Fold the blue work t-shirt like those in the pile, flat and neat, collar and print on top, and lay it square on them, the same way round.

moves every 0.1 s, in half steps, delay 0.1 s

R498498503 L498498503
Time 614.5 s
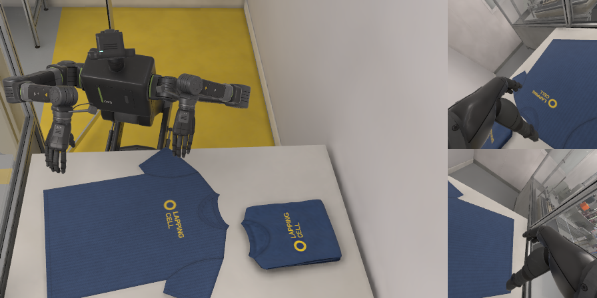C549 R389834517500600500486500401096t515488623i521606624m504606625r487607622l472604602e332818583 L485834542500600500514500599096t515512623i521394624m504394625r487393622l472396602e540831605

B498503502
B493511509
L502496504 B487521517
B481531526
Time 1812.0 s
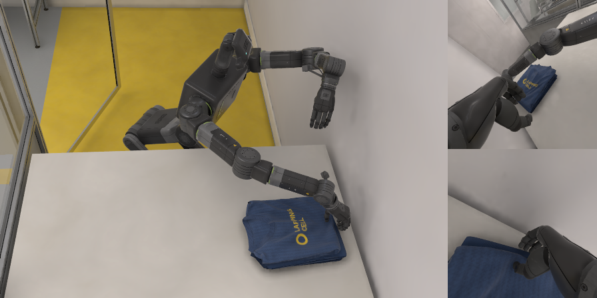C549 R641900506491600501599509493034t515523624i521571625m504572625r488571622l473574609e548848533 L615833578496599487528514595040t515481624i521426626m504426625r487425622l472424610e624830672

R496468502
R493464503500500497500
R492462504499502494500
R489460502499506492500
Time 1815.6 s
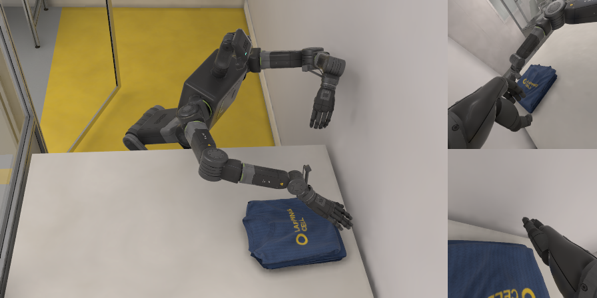C549 R627886497521597491590477464027t555604574i527643597m505650607r483645597l460623585e516834518 L615833577496599487528514595040t515481624i521426626m504426625r487425622l472424610e624830671

R516544467493510485500
R514546471493512485500
R513548475495512486500
R512548477494510488500
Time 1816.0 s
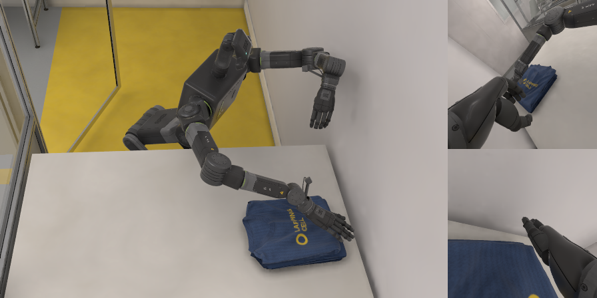C549 R630896490529595486585468458028t555604574i527643597m505650607r483645597l460623585e519840518 L615833577496599487528514595040t515481624i521426626m504426625r487425622l472424610e624830671

R511548478494508491500
R510550480494508491500e519542501
R510548483496508492500
R507542487496506495500
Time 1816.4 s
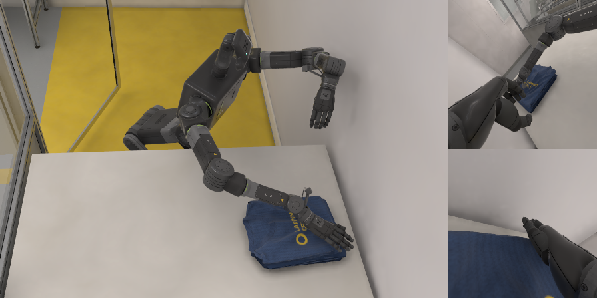C549 R633906485534592481580461454028t555604574i527643597m505650607r483645597l460623585e522848517 L615833577496599487528514595040t515481624i521426626m504426625r487425622l472424610e624830672

R505534494496506495500
R501528498496506495500
R500522500
R499516502
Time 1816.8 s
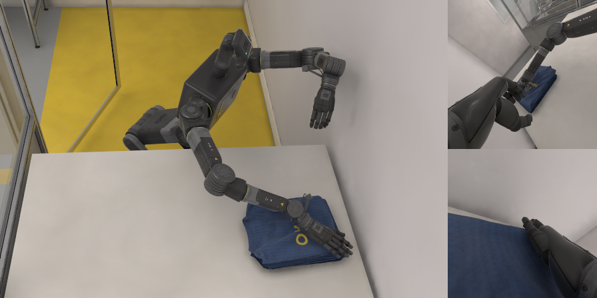C549 R634913483536591478577458452028t555604574i527643597m505650607r483645597l460623585e523855517 L615833577496599487528514595040t515481624i521426626m504426625r487425622l472424610e624830672

R500510503
R499506504
R499502502
Rm500504495
